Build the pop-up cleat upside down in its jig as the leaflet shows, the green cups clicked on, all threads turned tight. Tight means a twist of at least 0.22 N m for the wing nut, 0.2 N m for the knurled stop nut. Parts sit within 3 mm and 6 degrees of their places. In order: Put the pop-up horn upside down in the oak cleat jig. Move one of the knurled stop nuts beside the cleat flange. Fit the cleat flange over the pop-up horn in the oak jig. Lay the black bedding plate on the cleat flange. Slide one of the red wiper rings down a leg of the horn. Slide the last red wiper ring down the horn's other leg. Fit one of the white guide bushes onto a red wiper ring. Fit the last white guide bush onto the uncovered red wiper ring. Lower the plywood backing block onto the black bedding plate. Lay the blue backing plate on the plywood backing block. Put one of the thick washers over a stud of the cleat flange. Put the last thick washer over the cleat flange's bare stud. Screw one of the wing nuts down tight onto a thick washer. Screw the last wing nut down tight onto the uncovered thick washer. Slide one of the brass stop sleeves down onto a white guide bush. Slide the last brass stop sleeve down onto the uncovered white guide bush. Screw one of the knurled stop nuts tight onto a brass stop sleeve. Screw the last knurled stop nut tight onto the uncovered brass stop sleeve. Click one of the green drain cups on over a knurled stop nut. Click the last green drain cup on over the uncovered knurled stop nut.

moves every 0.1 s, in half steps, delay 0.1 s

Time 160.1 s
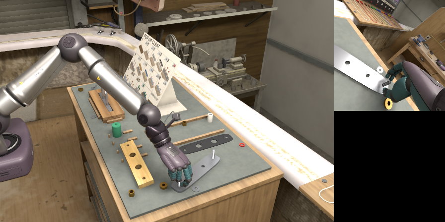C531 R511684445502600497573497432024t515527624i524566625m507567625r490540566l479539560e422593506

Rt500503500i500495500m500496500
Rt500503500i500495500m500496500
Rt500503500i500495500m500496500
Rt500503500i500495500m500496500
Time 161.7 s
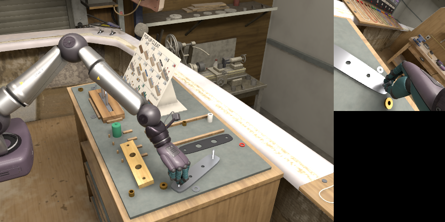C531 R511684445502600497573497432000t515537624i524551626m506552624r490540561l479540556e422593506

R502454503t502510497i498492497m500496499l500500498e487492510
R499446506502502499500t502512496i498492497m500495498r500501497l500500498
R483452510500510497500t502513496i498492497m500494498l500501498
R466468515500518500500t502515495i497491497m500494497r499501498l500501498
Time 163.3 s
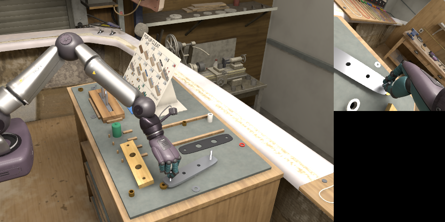C531 R504681449502600498563497422000t515536624i525548625m507550625r490543556l478542551e416595515

hold
hold
hold
R499500498499500498500t501509497i498497499m499497498
Rt500499500i500501500m500500501
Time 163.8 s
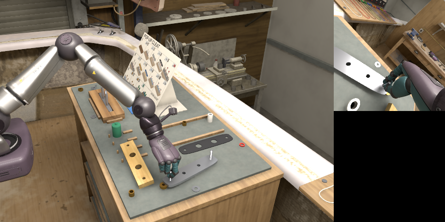C531 R504681449502600498563497422000t515536624i525548625m507550625r490543556l478542551e416595515

Rt500498500i500502501m500502500
Rt500496500i501504501m501505500
Rt500491500i500514501m501514500r500499502l500499501
Rt500487500i499522499m500520500r500497503l500500503
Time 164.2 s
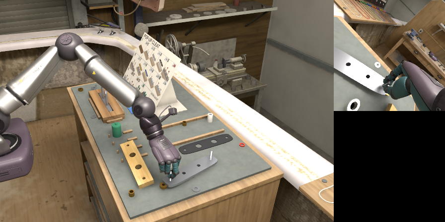C531 R504681449503600497563496422005t515532624i525550626m507554625r490543556l478542551e416595516

Rt500493500i500519498m499514500r500499505l500499504
Rt500499500i499509499m499505500r500499503l501497504
Ri499501501r500500502l501498505
Rt500502500r500500502
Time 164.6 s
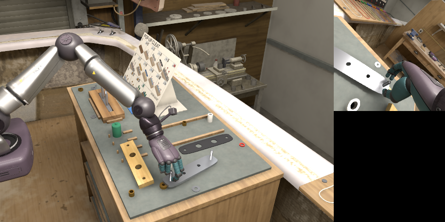C531 R504681449503600497563496422031t515524625i524570625m506569625r490541561l478539556e416595516

Rr500500502
Ri500499500r500500502l500500502
R499486498r500500502l500500501
R500464500r500500502
R518454514501500502500r500500502
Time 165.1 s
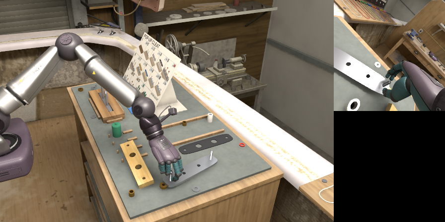C531 R504681449503600497563496422028t515525625i524569626m506569625r490541564l478539559e416595516

R550464540
R580484565504500502500r500499501
R598502579505502504500
R589516573
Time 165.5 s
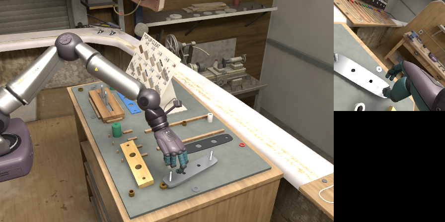C531 R508675452502600498563497422028t515525625i524568626m506569625r490541566l478539560e416596516

R564530552
R535532531
hold
R505510504
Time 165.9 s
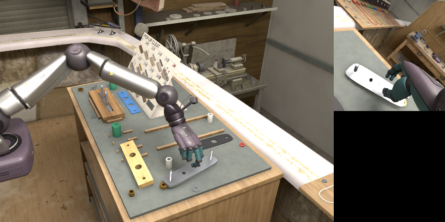C531 R522679463500600499562499422028t515525625i524568626m506569625r490540566l478539560e422605515

hold
hold
hold
hold
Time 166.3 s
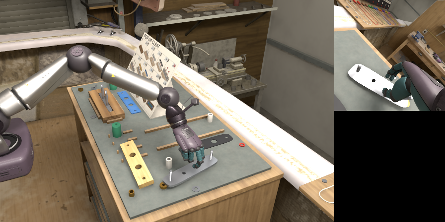C531 R523680464501600500562499422028t515525625i524568626m506569625r490540566l478539560e423607515

Rt500499500i500502500
Rt500491502i500511502m500506502r500499505l501500501
Rt500478502i499523502m499518503r499502527l502497513
Rt500469499i498531499m498524502r497528550l499509538
Rt500473496i497522497m498525499r497561547l493541546
Ri498513496m499521497r499559525l492564526
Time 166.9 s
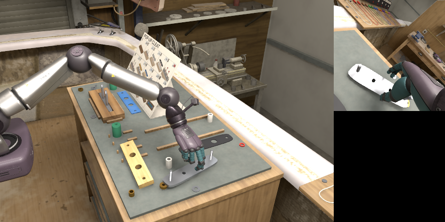C531 R523680464501600500562499422059t515509627i523587628m506581628r490539586l480536569e423607515

Rr500532504l492551504
Rr500515498l500523495
Rl501507497
Rl501504497
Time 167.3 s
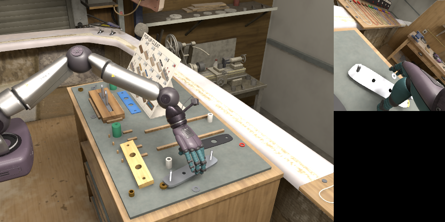C531 R523680464501600500562499422096t515488623i521601626m504606625r488602623l471600605e423607515

hold
Rt500508502i500499500m500494500r500496500l500496502
R499486498498500504500t500516502i500491500m500487501r500488500l500490505
R499474498495500506500m500487500r500489500l500495503e501506502
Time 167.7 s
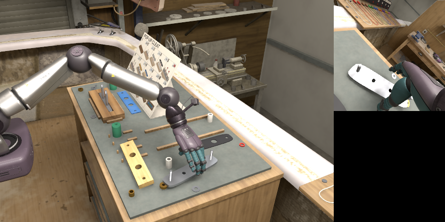C531 R523680464501600500562499422093t515492624i521599626m504603625r487604622l473598606e423607515

R499484498492500506500t500505500i500493499m500489500r500489500l500496502
R500506500492500506500t500503500i500499499m500495500r500496500
R498518501t500501500i500502500m499500500r500496500
Rt500506500i500499500m499500500
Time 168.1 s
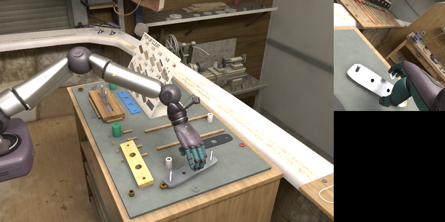C531 R523679464497600496563499422072t515503625i521591626m504590625r487592622l472592608e423608516

R498506497t500501500m500499500
Rt500503500i500498500m500498500
Rt500498500i500499500
hold
R499500498
R499512498
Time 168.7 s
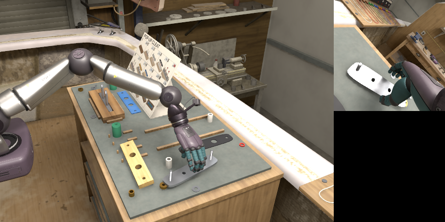C531 R523680464496600495562499422069t515505625i521590626m504589625r487590622l472591608e424610516

R497528500
R497542500500502500500
R497548500
R499542498
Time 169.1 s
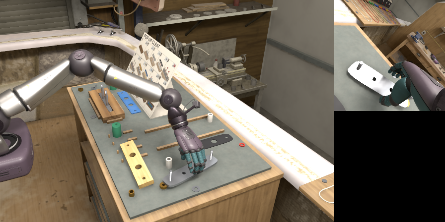C531 R523684464496600495562499422070t515504625i521590626m504589625r487590622l472591608e424611516

R499534498
R499520498
hold
hold
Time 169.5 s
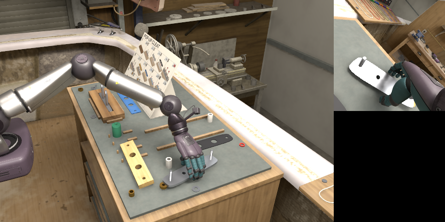C531 R523689464496600495562499421070t515504625i521590626m504589625r487590622l472591608e425614517

hold
hold
Rt500509500i500491500m500489500r500490500l500488501
Rt500511500i500489500m500488500r500488500l500486501
Rt500510500i500490500m500488500r500488500l500489500
